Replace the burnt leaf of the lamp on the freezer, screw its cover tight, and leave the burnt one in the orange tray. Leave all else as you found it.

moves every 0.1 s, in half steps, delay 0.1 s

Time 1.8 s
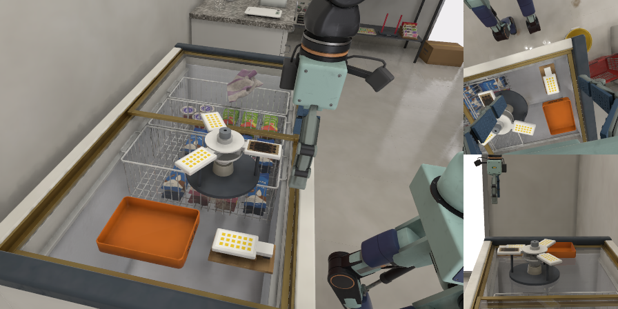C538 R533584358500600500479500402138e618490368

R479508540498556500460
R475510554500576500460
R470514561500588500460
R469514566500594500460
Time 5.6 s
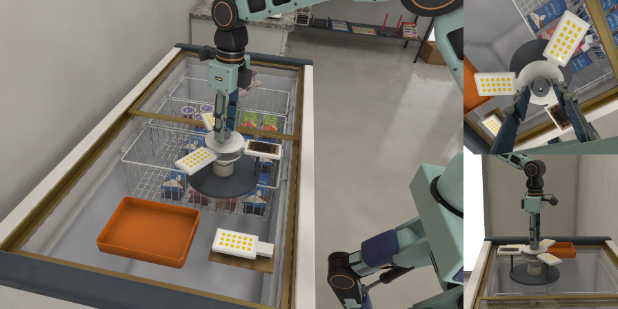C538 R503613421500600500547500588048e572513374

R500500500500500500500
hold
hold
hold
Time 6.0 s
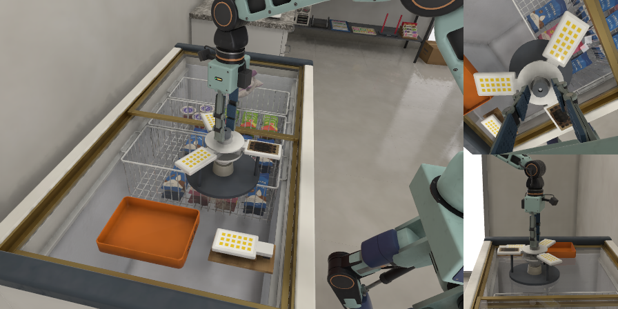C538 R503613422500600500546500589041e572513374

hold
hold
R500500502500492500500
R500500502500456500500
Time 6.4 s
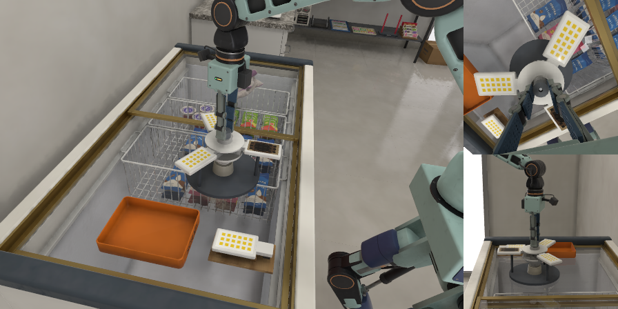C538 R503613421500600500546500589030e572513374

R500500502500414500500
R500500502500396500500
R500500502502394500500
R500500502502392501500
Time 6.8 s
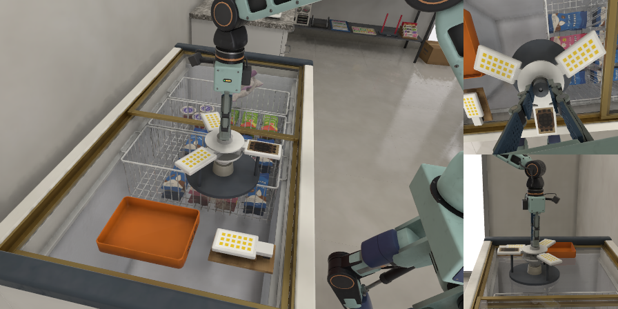C538 R503613421500600500485500599030e574512379

R500500502502392501500
R500500502502392501500
R501500504502392501500
R501500504502394501500
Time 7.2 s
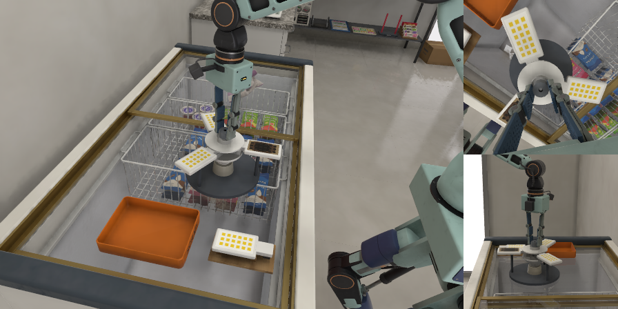C538 R503613421500600500417501556030e576511384

R501500504502394501500
R501500504502394501500
R501500504500394502500
R501500504500394502500
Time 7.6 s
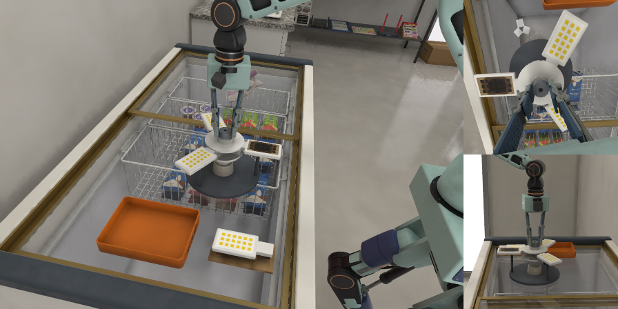C538 R503613421501600500402501479030e578510389

R501500504500394502500
R501500504500394502500
R501500504500394502500
R501500504500394502500
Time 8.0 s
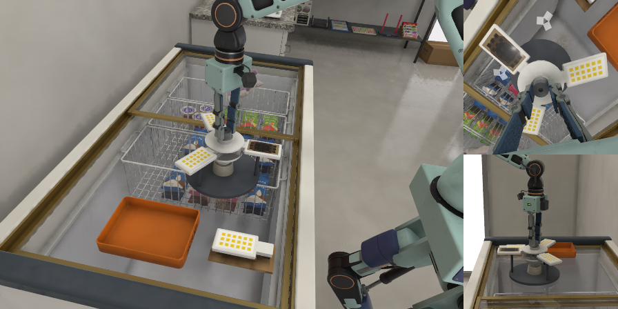C538 R503613421501600500448500414030e580510393

R501500504500392502500
R501500504500394500500e512504532
R501500504500396500500
R501500504500392500500
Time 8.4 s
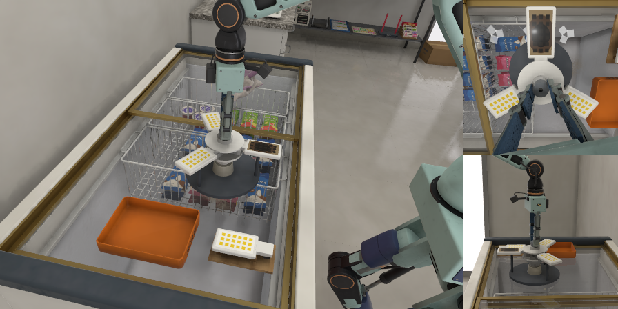C538 R503613421500600500516500401030e582511398

R501500504500394500500
R501500504500396500500
R501500504500392500500
R501500504500394500500
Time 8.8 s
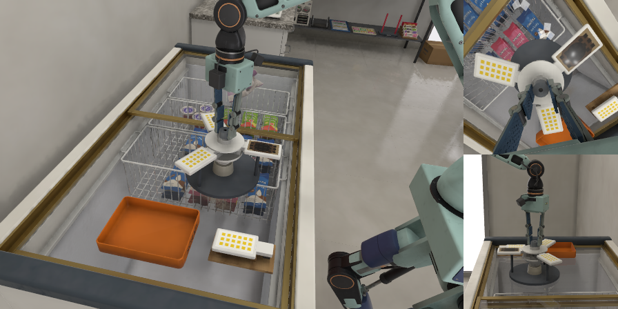C538 R503613421500600500583500444030e584512403

R501500504500394500500
R503500503502392500500
R503500503502392500500
R503500503500396500500
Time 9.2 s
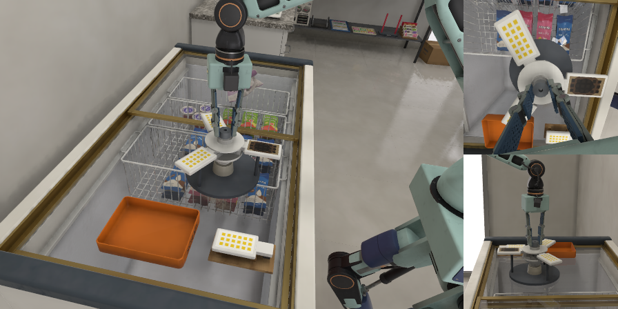C538 R503613421500600500595500532030e586514410

R503500503500392500500
R503500503500394500500
R503500503502400500500
R503500503502438500500
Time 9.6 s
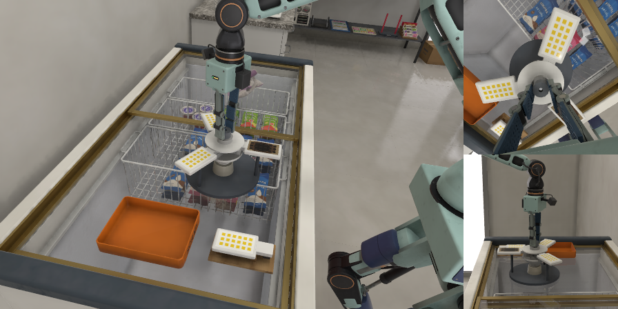C538 R503613421500600500542500591030e587517415

R503500503500480500500
hold
hold
R500500500500500500500
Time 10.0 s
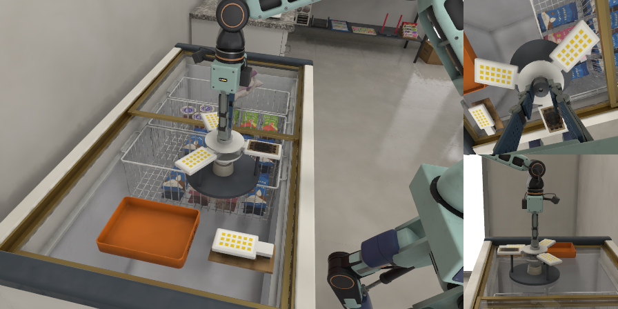C538 R503613421500600500525500597030e588517416

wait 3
R500500502500502500512
hold
R500500500500500500500
hold
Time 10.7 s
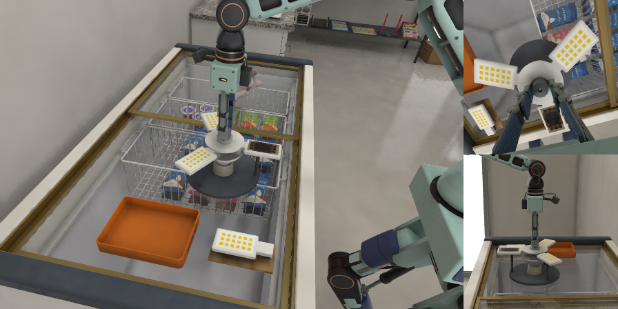C538 R503613421500600500525500597042e588517416

R500500498500502500500
R502500500500536500500
R503500503500580500500
R502500501500602500500
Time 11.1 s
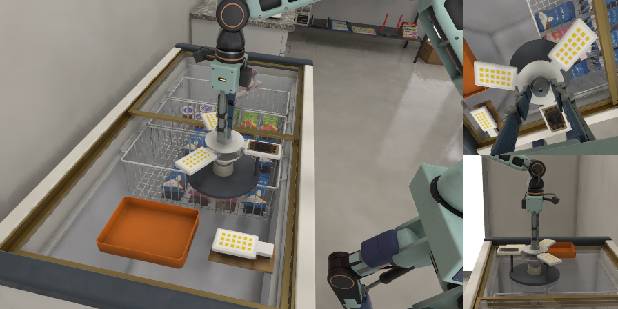C538 R503613421500600500544500590042e587516414

R500500500500608500500
R500500500500606500500
R500500500500604500500
R500500500500606500500
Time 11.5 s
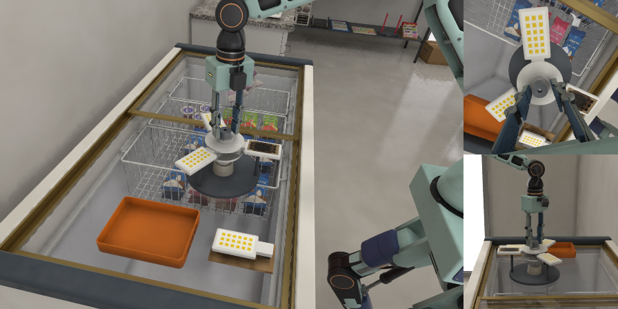C538 R504613422500600500595500531042e586513408

R500500500500608500500
R500498500500606500500
R500498498500608500500
R500500498500608500500
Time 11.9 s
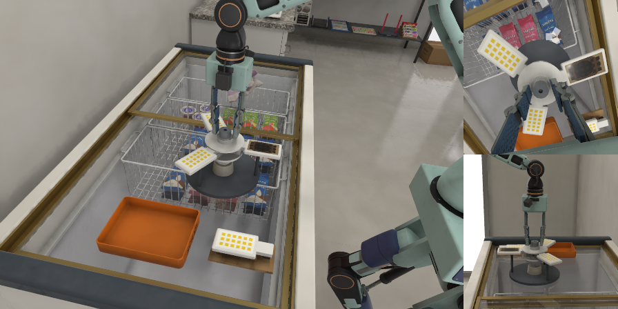C538 R504613421500600500587500451042e584511402

R500500500500606500500
R500500500500604500500
R500500500500604500500
R498500500500606500500
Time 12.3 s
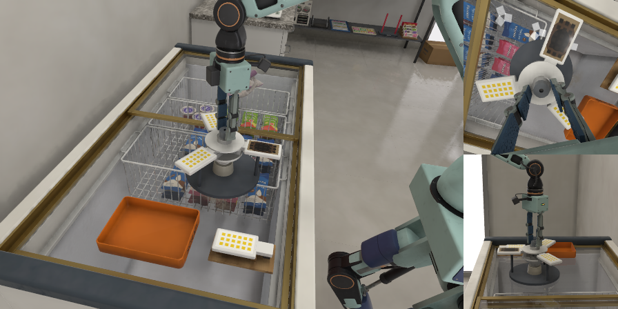C538 R504613421500600500525500403042e582510396

R500500500500606500500
R500500500500604500500
R500500500500604500500
R500500500500606500500
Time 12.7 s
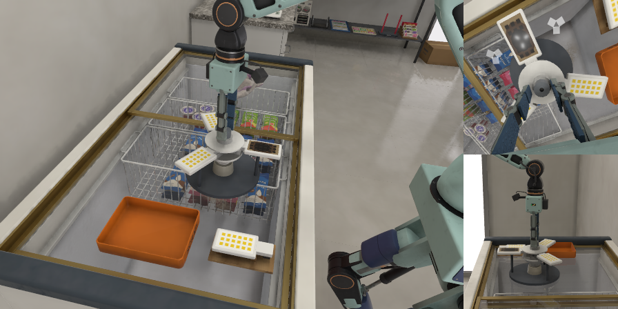C538 R504613422500600500446500416042e580510391

R500500500500606500500
R500500500500606500500
R500500500500604500500
R500500500500606500500
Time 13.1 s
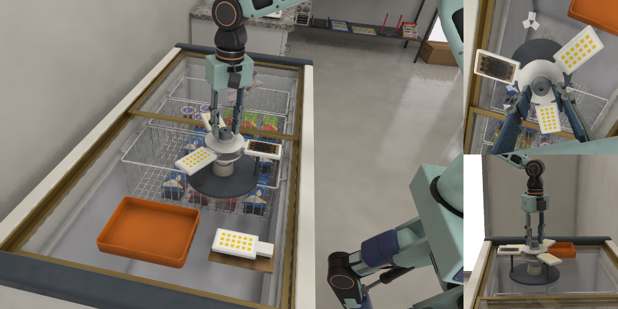C538 R503613421500600500402500481042e578510386

R500502500500606500500
R500502498500608500500
R500500498500608500500e494502483
R500498500500604500500
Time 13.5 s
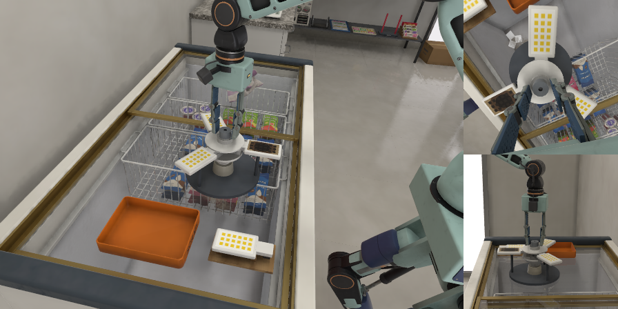C538 R504613421500600500414500550042e576511382

R500500502500606500500
R500500498500606500500
R500500498500608500500
R500500500498608500500
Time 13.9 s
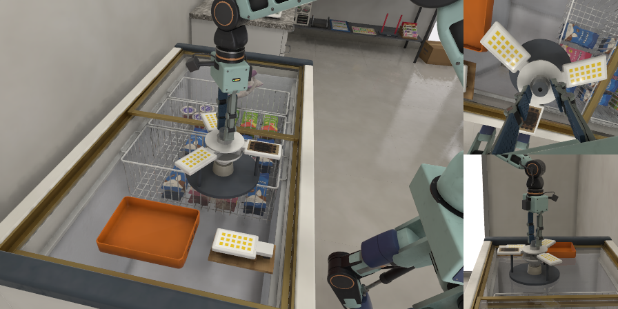C538 R503613421500600500487500599042e573512377

R500500500498602500500
R500500500500570500500
hold
R500502500500504500500
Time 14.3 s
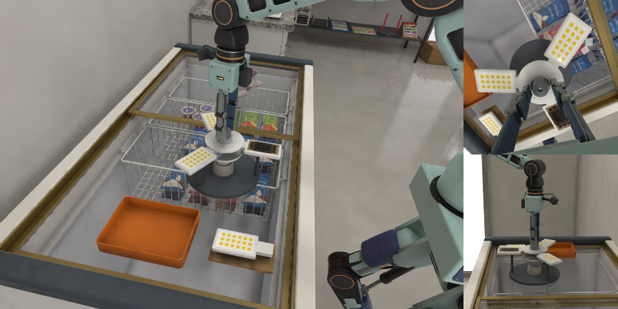C538 R504613421500600500545500589042e572513374

hold
R500500500500500500479
hold
hold
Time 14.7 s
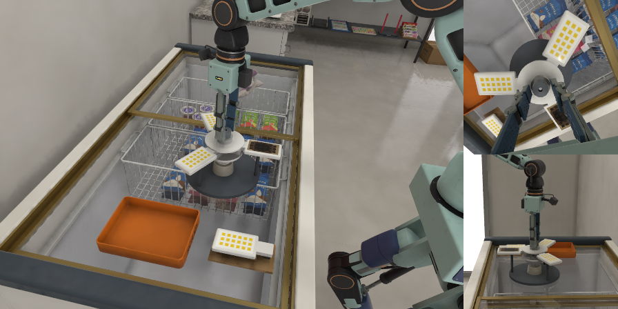C538 R504613421500600500547500588040e572513374

hold
hold
hold
R500500500500496500500
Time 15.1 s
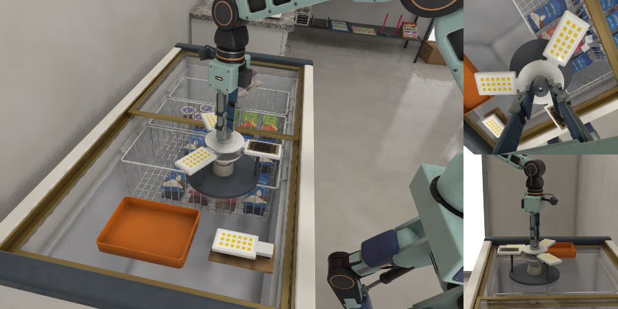C538 R504613421500600500547500588031e572513374

R500500500502464500500
R500500500502420500500
R500500502502398500500
R500500500502394500500
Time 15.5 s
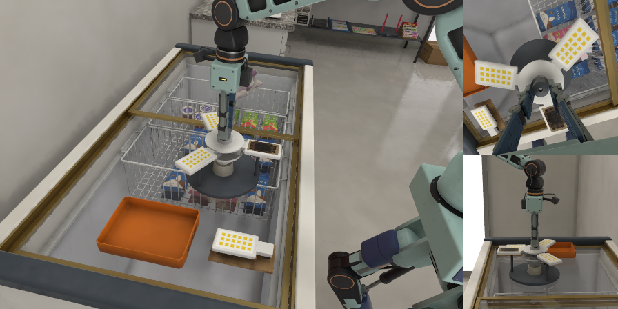C538 R504613421500600500509500600031e573512377

R500498500502392501500
R500498500502392501500
R500498500502392501500
R500498500502394501500
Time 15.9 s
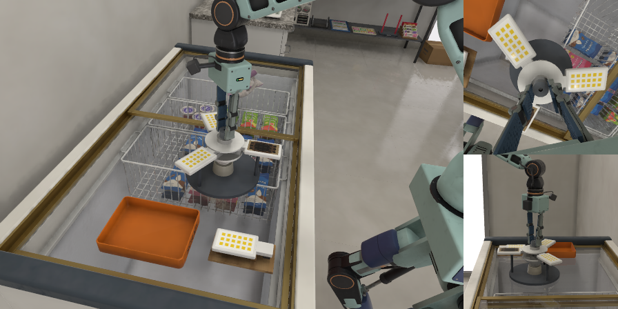C538 R503613421500600500434500575031e576511382

R500498500500394502500
R500498500500394502500
R500498500500394502500
R500498500500392502500
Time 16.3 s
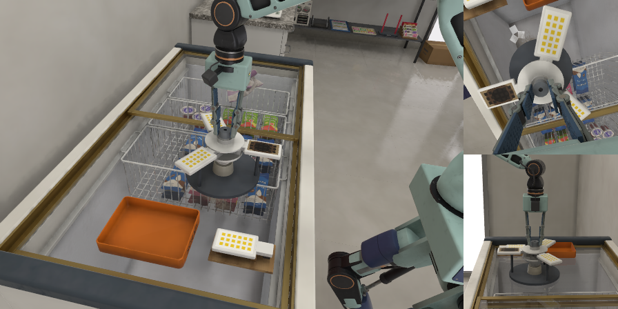C538 R503613421501600500400501503031e578510386

R500498500500394502500
R500498500500394502500
R500498500500392500500
R500498500500394500500
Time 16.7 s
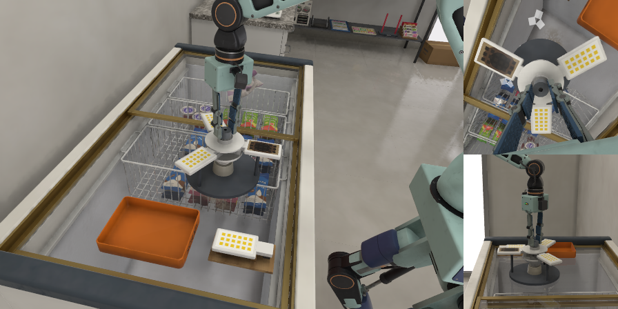C538 R503613421500600501429501429031e580510391

R500498500500394500500
R500498502500394500500
R500498502500394500500e512504530
R500498502500392500500
